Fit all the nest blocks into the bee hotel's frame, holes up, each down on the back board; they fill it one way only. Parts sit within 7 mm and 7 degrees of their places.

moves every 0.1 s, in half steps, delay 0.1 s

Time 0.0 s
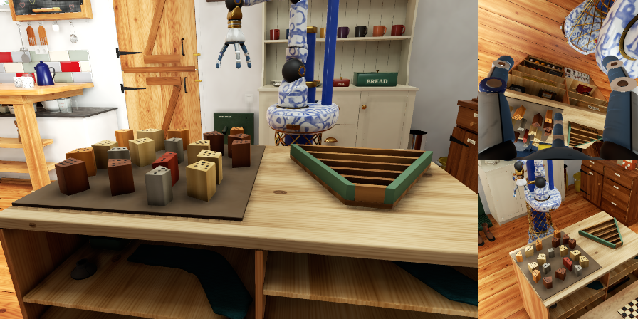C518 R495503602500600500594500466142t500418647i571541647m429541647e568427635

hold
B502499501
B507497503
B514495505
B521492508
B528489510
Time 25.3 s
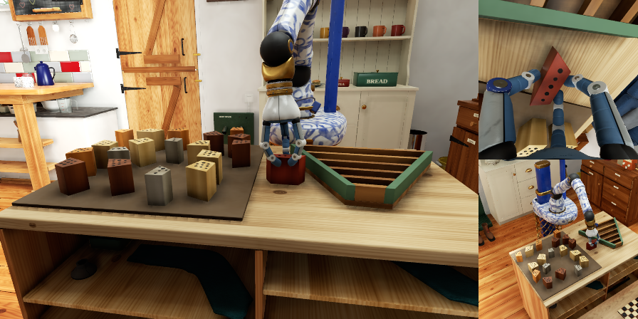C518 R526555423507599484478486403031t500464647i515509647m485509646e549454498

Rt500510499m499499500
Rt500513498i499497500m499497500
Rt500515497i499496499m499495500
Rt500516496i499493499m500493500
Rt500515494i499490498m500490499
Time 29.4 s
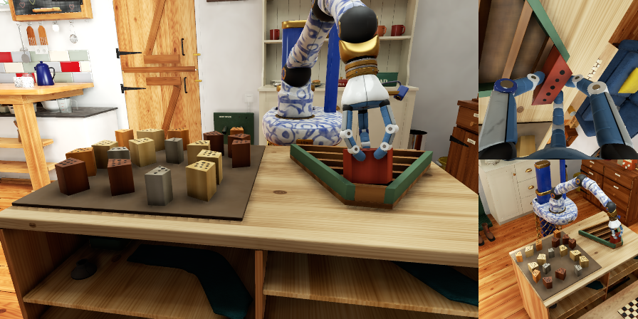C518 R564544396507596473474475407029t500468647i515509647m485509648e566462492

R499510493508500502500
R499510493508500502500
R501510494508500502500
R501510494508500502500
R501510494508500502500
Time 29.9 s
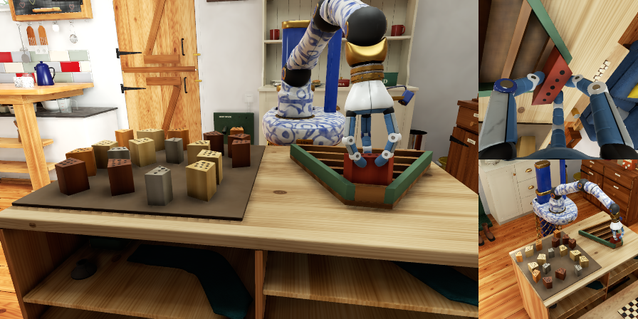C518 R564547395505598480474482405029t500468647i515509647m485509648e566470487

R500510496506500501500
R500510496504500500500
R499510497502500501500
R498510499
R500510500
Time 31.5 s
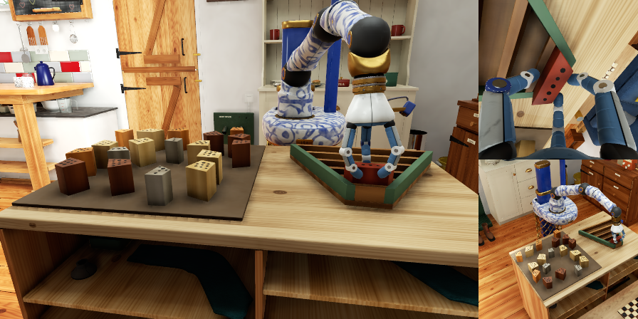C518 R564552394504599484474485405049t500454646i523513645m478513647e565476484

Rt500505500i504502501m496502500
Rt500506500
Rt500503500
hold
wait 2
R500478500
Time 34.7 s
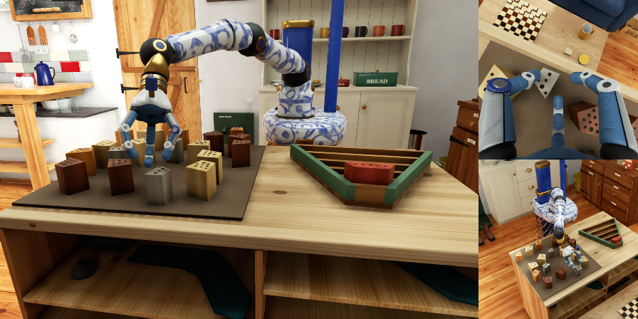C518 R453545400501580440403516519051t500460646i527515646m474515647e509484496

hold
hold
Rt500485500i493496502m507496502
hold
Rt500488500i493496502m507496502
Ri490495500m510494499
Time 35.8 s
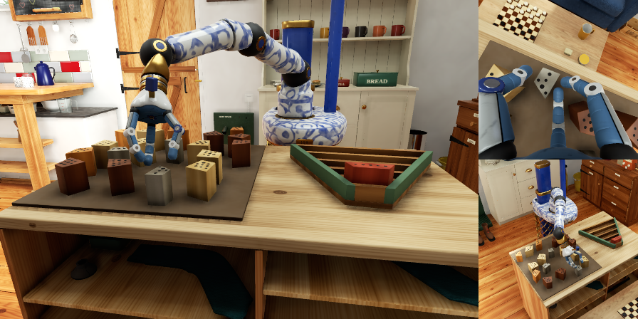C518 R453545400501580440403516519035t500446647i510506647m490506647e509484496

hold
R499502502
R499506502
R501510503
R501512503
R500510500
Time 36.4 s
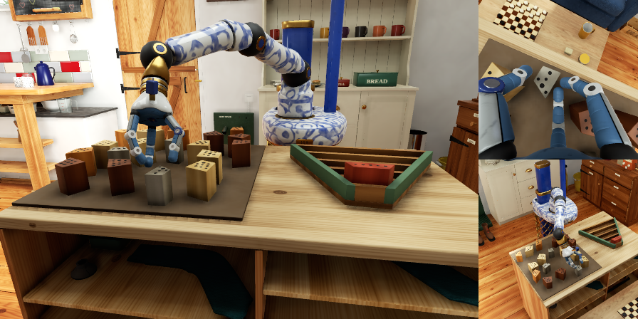C518 R453547400501580440403516519035t500446647i510506647m490506646e509484496

R500510500502500501500
R500510500
R500512500
R500512500
R500510500
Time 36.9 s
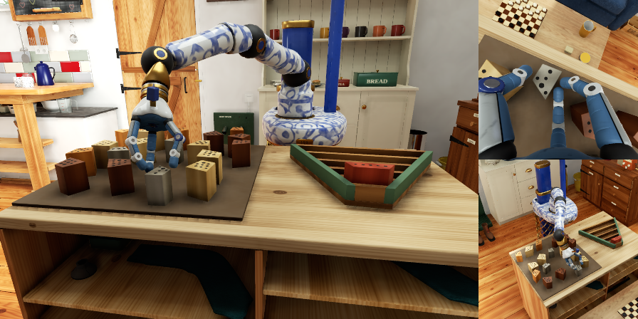C518 R453550400501580440403515519035t500446647i510506647m490506646e509485495

R500510500
R500510500
R502510501
R502510501
R503510499
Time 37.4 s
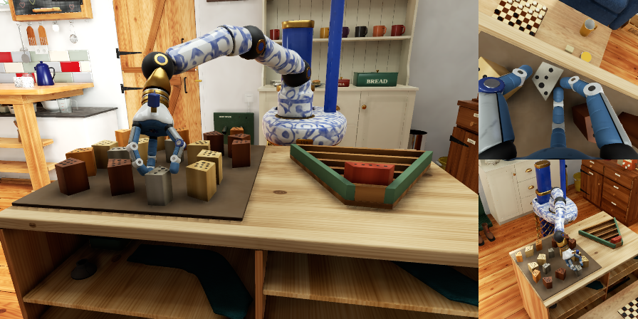C518 R453553400501580440403515519035t500446647i510506647m490506646e508486495

R505506498
R505502498
R504500500
hold
hold
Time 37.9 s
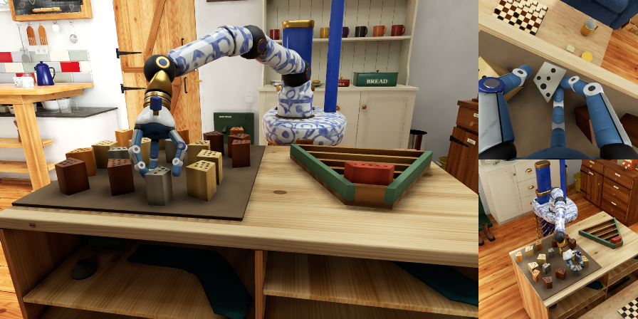C518 R454554400501580440403515519035t500446647i510506647m490506646e509486495

Rt500501500
Rt500514500
hold
hold
Rt500508499
Rt500511499i500498500m499498500
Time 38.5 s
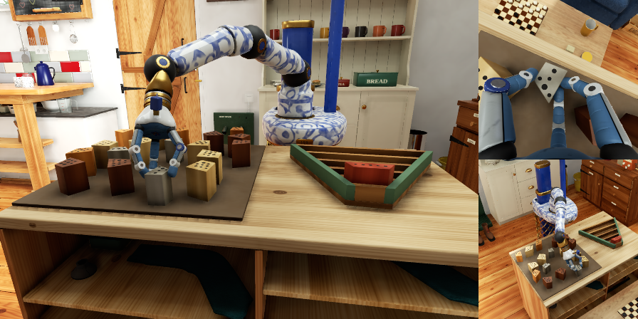C518 R454554400501580440403515519029t500457647i510507647m490507647e509486495

Rt500514498i500496500m499496500
Rt500515497i500495499m499495500
Rt500516497i500492499m499493500
Rt500516496i500490498m499490499
hold
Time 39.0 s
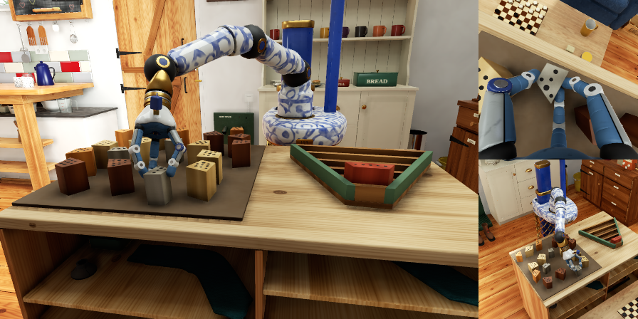C518 R454554400501580440403515519028t500460647i510508647m490508648e509485495

hold
R500480500
R503454499500498500500
R525422499500488500500
R558402501500476500500e526446507
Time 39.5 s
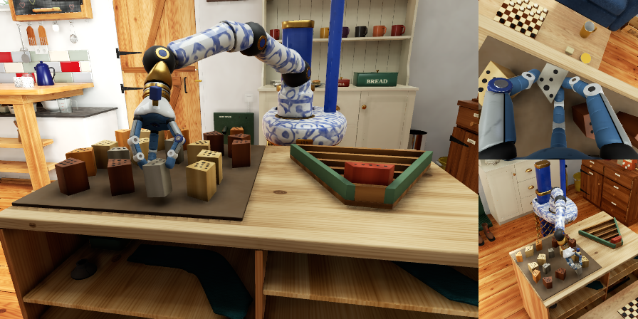C518 R456545400503580440402515515028t500460647i510508648m489508648e510481496

R612408506498454499500e543428509
R659430514499432497500e546426515
R692462533501414498500
R707486552502404496500
R701496572502400496500
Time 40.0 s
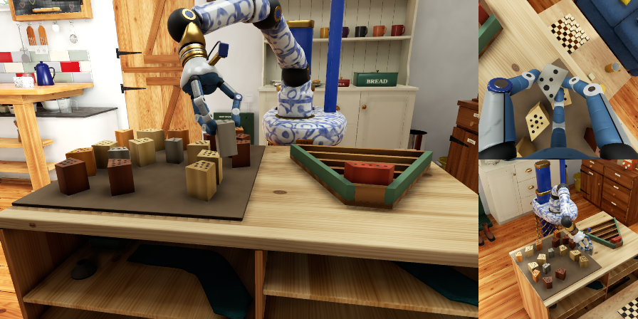C518 R500530407538580453412515454028t500460647i510508648m489508648e523462500

R685500586504398497500
R664500600504398497500
R642500609506400496500
R618500612505400498500
R597500613505398498500
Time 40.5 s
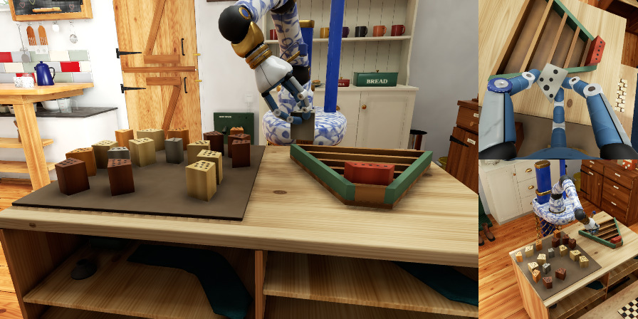C518 R542530435560580503483517403028t500460647i510508648m489508648e534452504

R572502609505398498500
R550502600506400501500
R530500585506400501500
R514500570506400501500
R499500549504398502500
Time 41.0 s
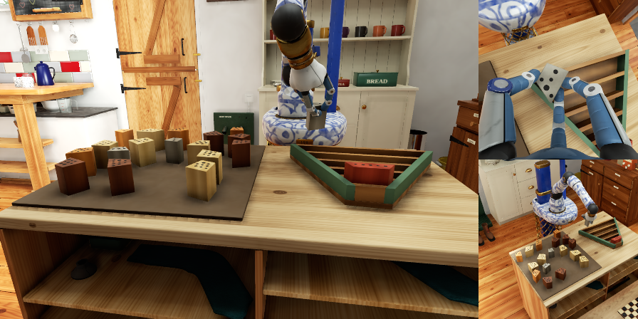C518 R553530461532579552567520429028t500460647i510508648m489508648e543450504

R489500530504400502500
R484500505503400504500e543508486
R481502481503400504500
R486502457502400505500
R493502436500400504500
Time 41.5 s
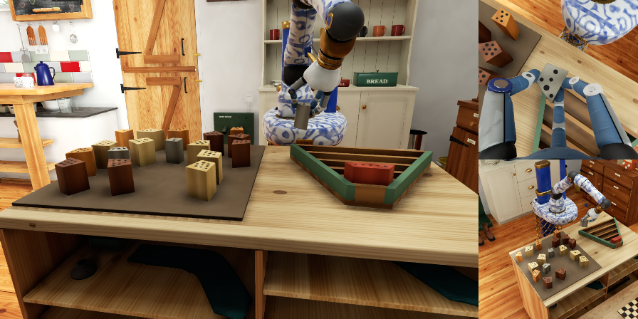C518 R547530461476578557597522510028t500460647i510508648m489508648e553452500

R506500413498400504500
R520500396498400504500
R540500379498400504500
R557502372495402504500
R566502381495412504500
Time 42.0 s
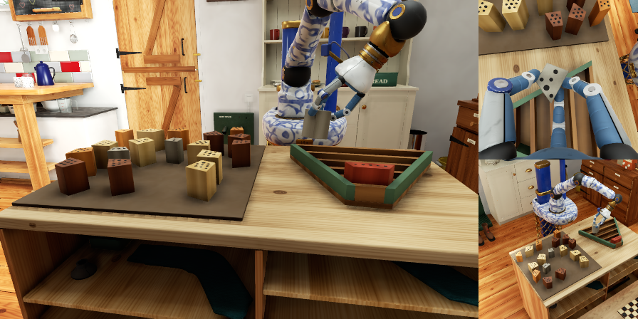C518 R554530430439578515551524583028t500460647i510508648m489508648e564459494

R565502401496428503500
R550508433497452501500
R530514464497474501500
R513510484497488501500
R503504495498494499500
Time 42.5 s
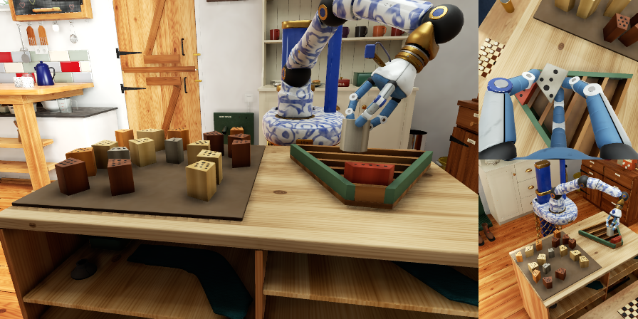C518 R564532414437577490516525595028t500460647i510508648m489508648e570465492

R500500500
hold
B500501500
B500507500
B500518500
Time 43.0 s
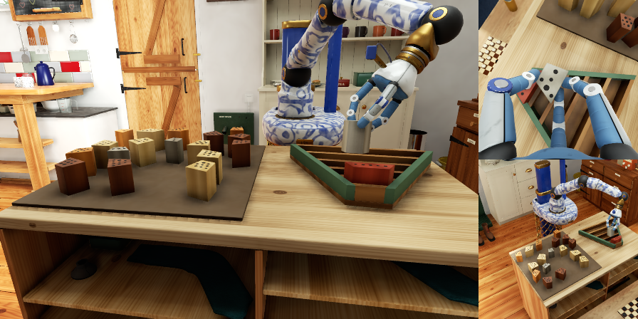C518 R566532414437577489515526595028t500460647i510508648m489508648e571464492

B500529500
B500534500
B500532499
B500524499
B500512500
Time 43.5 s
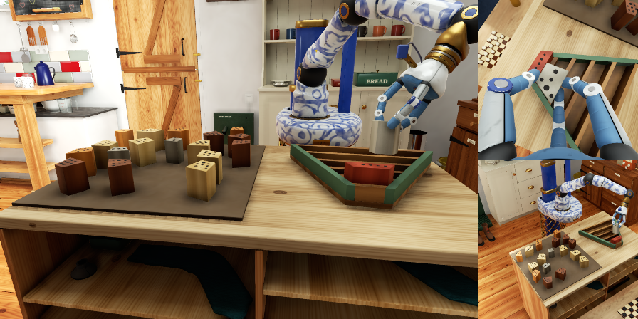C518 R581532411437577489515526595028t500460647i510508648m489508648e586464489

hold
hold
hold
R503500499
R501502498
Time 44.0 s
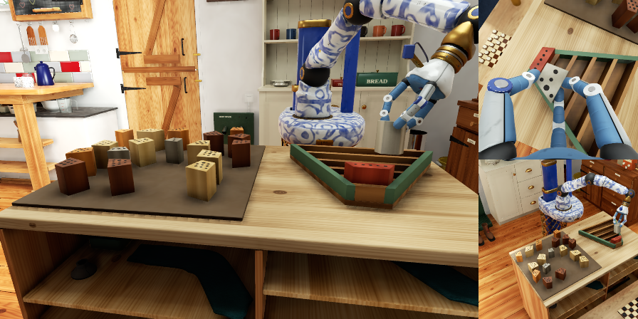C518 R582532411437577489515526595028t500460647i510508648m489508648e587464489

R501508498
R500524500
R500538500
R500538500
R500528500
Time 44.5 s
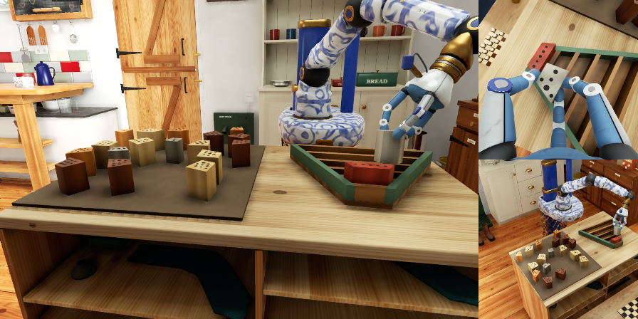C518 R582539411437577489515526595028t500460647i510508648m489508648e588467487

R501516503
R501508503
R500504500
hold
hold
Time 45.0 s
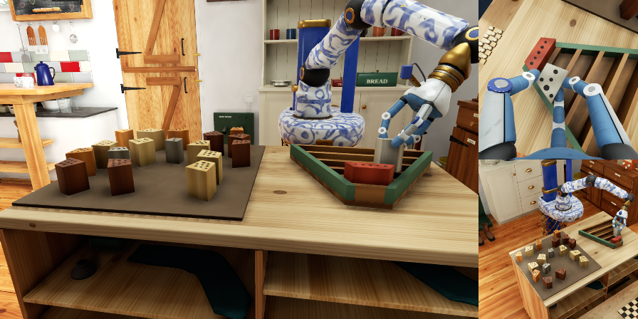C518 R582542411437577489515526595028t500460647i510508648m489508648e588468487

hold
R498500499501502498500
R496502500505502496500
R496504500505502496500
R496506498
R500506500
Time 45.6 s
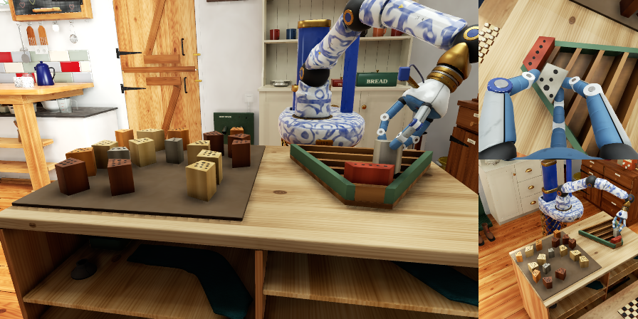C518 R581543410439579492517523596028t500460647i510508648m489508648e587469486

R500508500
R501508503
R504506505
R504504505
R502504501503500499500
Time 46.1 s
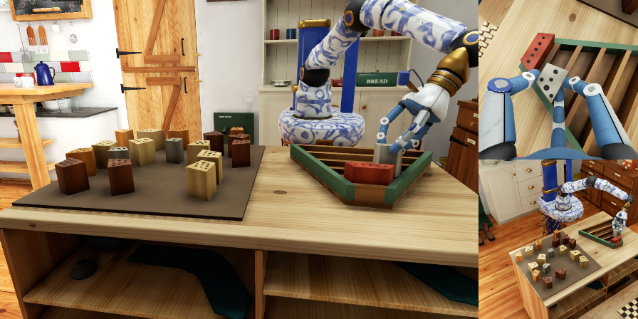C518 R582545411439579492517523596028t500460647i510508648m489508648e587469486

R500506496505500498500
R499508493510500498500
R499508493511500497500
R497508492511500497500
R496508494508500497500
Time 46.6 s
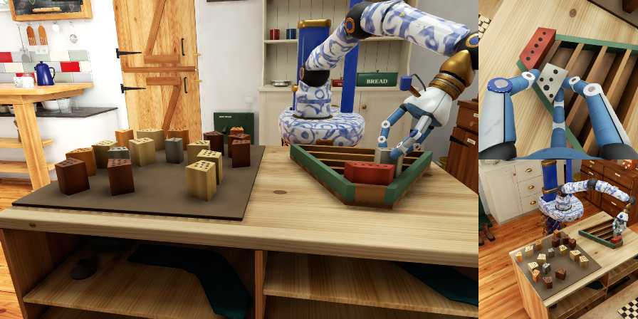C518 R582547410441580499518515597028t500460647i510508648m489508648e587475483

R498510495508500497500
R498510495507500499500
R500510496504500500500
R501510498
R500510500t500501499i500496498m501496497
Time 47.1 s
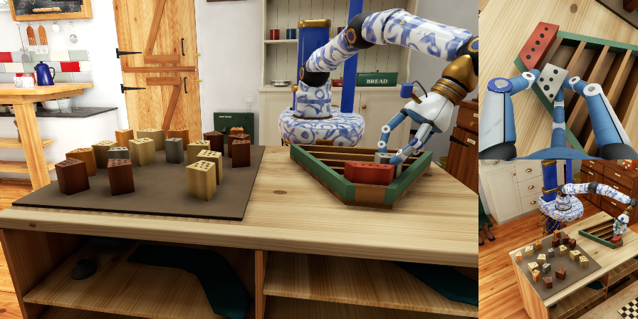C518 R581550409442581503518509598028t500460647i510508648m489508648e588481480

R500510500i500494497m500495496
R501508498t500502498i500492496m499494496
R501506498t500506498i499491496m499492496
R499506497t500508498i498491497m499491498
R499504497t500511499i497490498m499490500
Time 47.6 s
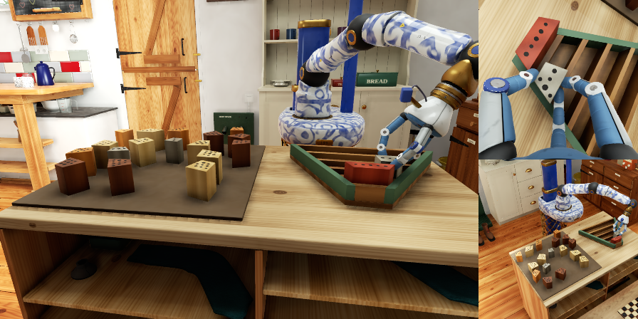C518 R582552409441581503518509598029t500458646i511506646m490507645e588482480

hold
R499500497
hold
Rt500505500i499499500m500499501
Rt500507499i498499499m500498500
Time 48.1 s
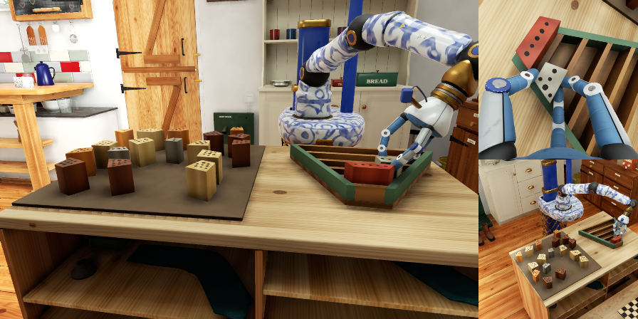C518 R582552409441581503518509598028t500458647i511507647m490507647e588482480

Rt500510499i498498499m500497500
R498500499t500511498i498495498m500495499
Rt500512497i508504499m491504499
Ri508503499m492503499
Rt500512496i509502499m491502499
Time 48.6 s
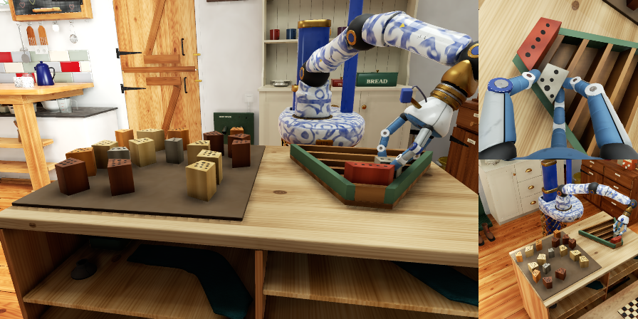C518 R581552409441581503518509598033t500463646i514512646m485512647e588482480

Rt500508497i510500498m491501498
Rt500504499i512498499m490501499
Rt500501500i514499500m488502500
Rt500498501i518502502m485506502
hold
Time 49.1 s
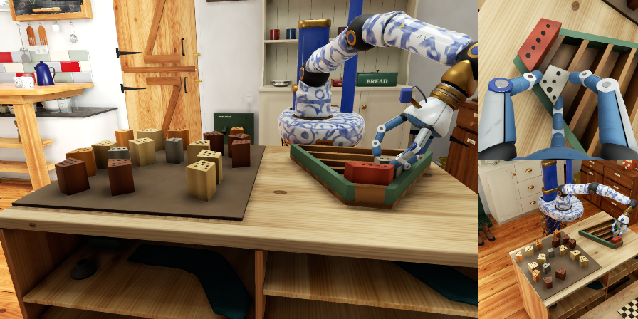C518 R581552409441581503518509598052t500463646i530513646m472514646e588482480

Rt500496501i500506502m498507503
Rt500496501i494505501m501508503
Rm504510503
Rt500499500m501510502
Rt500501499m496509502
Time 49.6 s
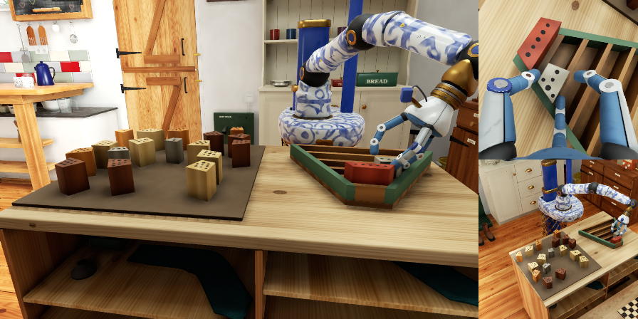C518 R582552409442581503518509598057t500459647i530520648m475523648e588481480

Rt500502499i512505499m486508500
Rt500503499m487503499
Rt500501500m491500499
hold
Rt500499501m495497499
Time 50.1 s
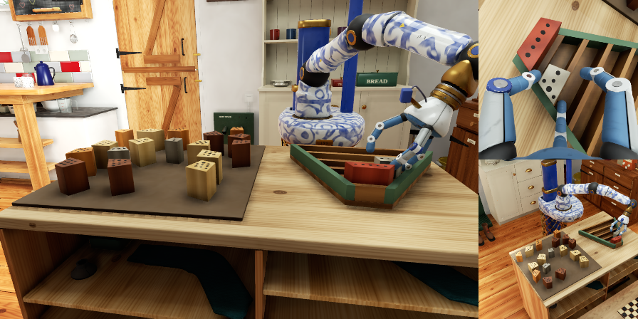C518 R581552409442581503518509598073t500461646i541524647m464529648e588482480

Rm494497499
Rm492496499
Rm491497499
Rm490497500
Rm490499501
hold
Rm492500502
Rt500501499m493500502
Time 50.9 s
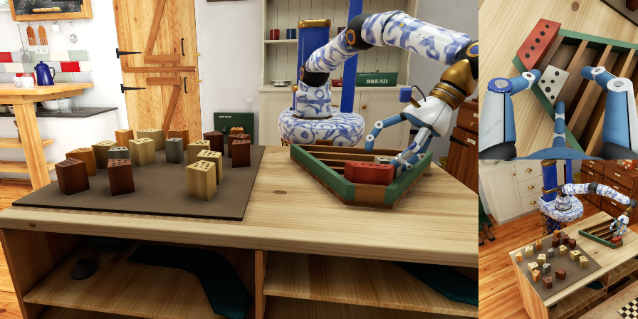C518 R581551409442581503517509598074t500460647i542525647m461527648e588481480

R501492498498502499500m493501502
R498472499496504500500m494501501
R490450506489514499500m497501499
R475434514478530495500t500499500m503500498
R459444519465548493500m503498498
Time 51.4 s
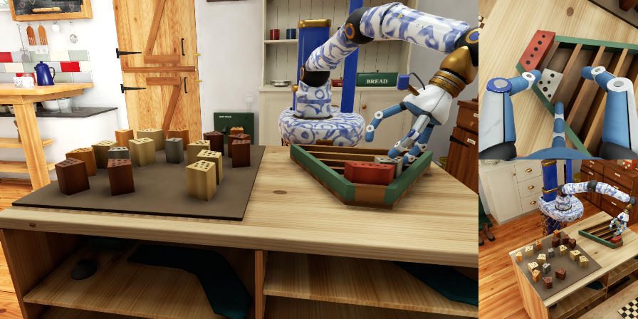C518 R579542410444583502529517594076t500461646i542525647m457528649e585473483

R444472525454566490500m502497498
R437492531448578487500
R433496535446582486500m499498499
R431496534447586484500
R432498532450588483500
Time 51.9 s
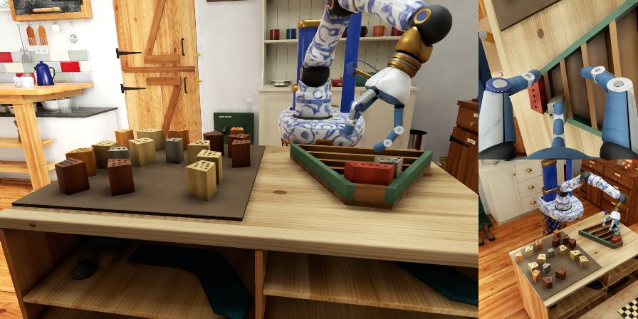C518 R560539419455589497585545527075t500460646i542524647m458524647e574455494

R432498532453588482500
R433498533454588481500
R433498533457590478500
R432498532460590477500
R432500532462592478500
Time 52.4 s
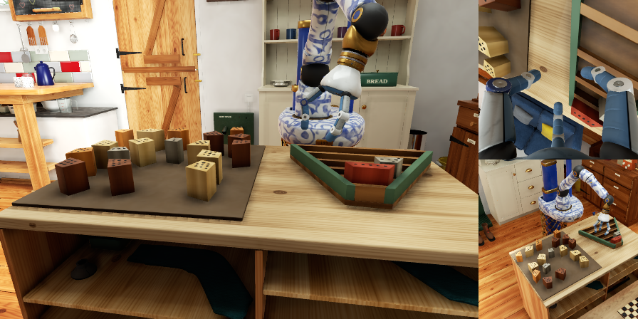C518 R544539427466594492580525446075t500460646i542524647m458524647e567445506

R432498532464592477500
R432498532467592476500
R432498532470594476500
R432500532472594472500
R431500534474592471500
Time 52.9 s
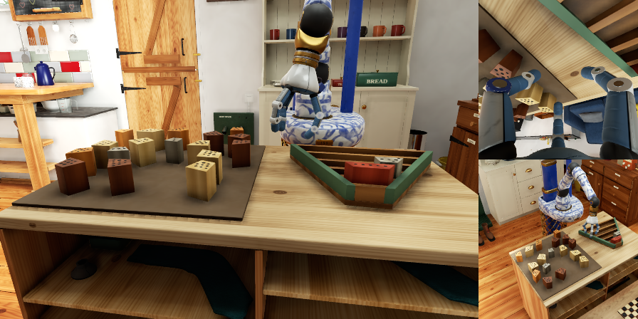C518 R526539436478597487508488401075t500460646i542524647m458524647e561440513

R431498534476594472500
R433500533479594471500
R432500532482594470500
R432500532485594468500
R432500532488594467500
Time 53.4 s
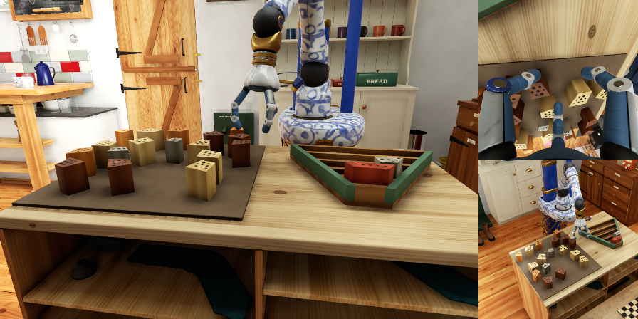C518 R508539445492598481424482438075t500460646i542524647m458524647e553440516

R432500532490594468500
R432500532491594466500
R433500533493594465500
R432500532497594462500
R433500533500592462500
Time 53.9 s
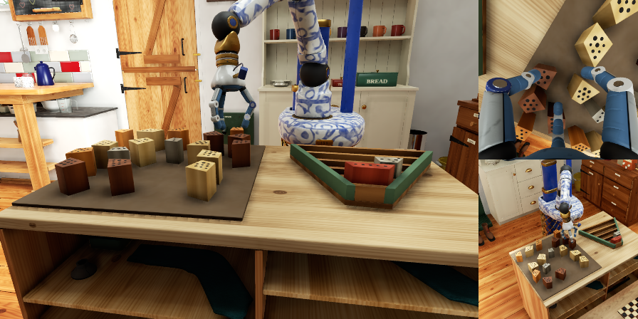C518 R490539453505597476403511523075t500460646i542524647m458524647e543444516

R431500534501592462500
R433500533504592462500
R432502532508592459500
R432502532510592458500
R431502534511592456500
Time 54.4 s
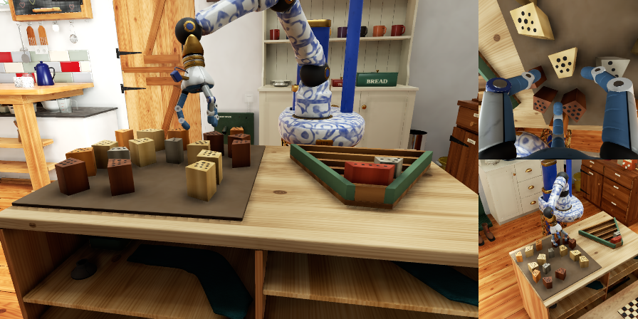C518 R471539462518594471464533587075t500460646i542524647m458524647e530453513

R433500535513590457500
R437508531514582460500
R446522526514570464500
R460528520512552472500
R476528512508532484500
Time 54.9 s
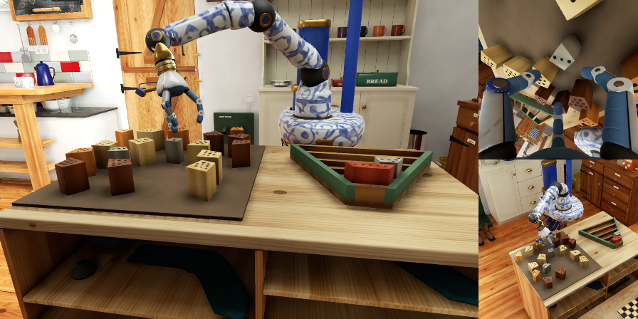C518 R456542470528590467540520589075t500460646i542524647m458524647e515468514

R488520505504516493500
R497512501
R500506500
hold
R500502500
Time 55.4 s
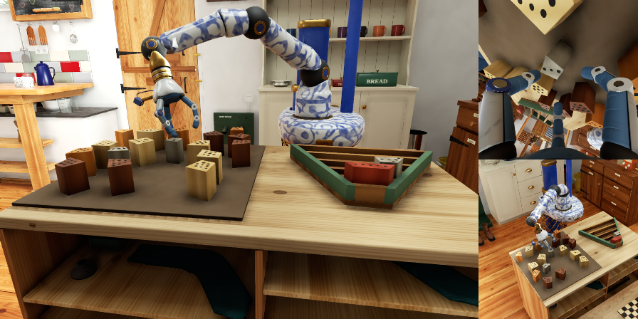C518 R455546471529590466547518587075t500460646i542524647m458524647e513471514

hold
hold
hold
Rt500485500i488493500m512493500
Ri493496503m507496503
Rt500488500i493496503m507496503
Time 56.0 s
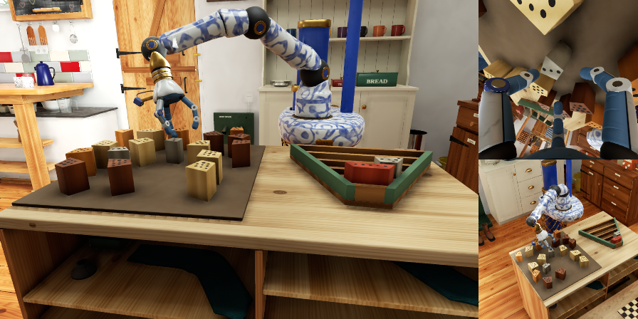C518 R455546471529590466547518587072t500450646i536521647m464520648e513471514

Ri493496502m507496502
Ri490494501m510494501
Ri489493500m511494500
Ri489493499m512493499
Ri488493498m512493498
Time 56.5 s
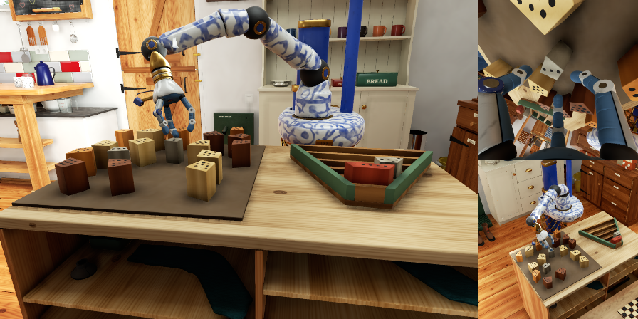C518 R455546471529590466547518587057t500446646i524514650m476514650e513471514

Ri488493497m512493497
Ri489494497m511494497
Ri493496498m507496498
hold
hold
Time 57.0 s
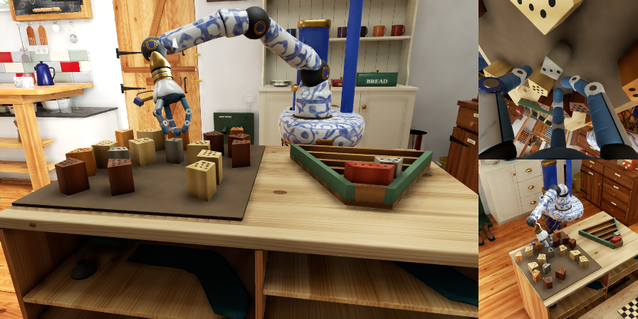C518 R455546471529590466547518587036t500446646i511506646m489506646e513471514

R500504500
R500510500502500501500
R500524500
R500534500
R501532498
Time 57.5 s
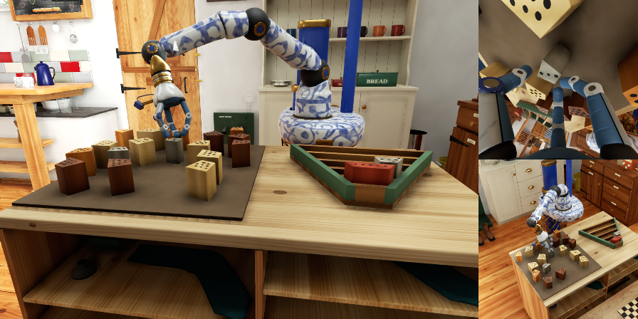C518 R455552471529590467547517587036t500446646i510506646m490506646e512472513

R499524497
R497512496
R496504495
hold
R501500498
